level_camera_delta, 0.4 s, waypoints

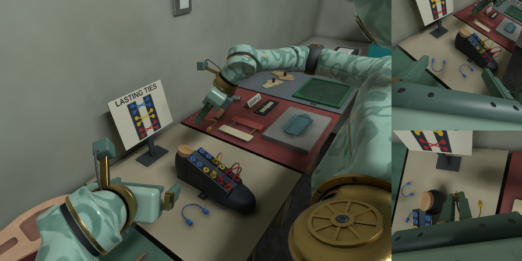R -3 402 674, -55 83 7, 26 9 96, 10. L -108 359 353, 13 54 83, 99 0 -16, 110. Base. Camera 549, -2 55 83, 100 3 0

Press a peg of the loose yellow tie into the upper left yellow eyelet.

R523457440472542459491 L500500500 B500500500
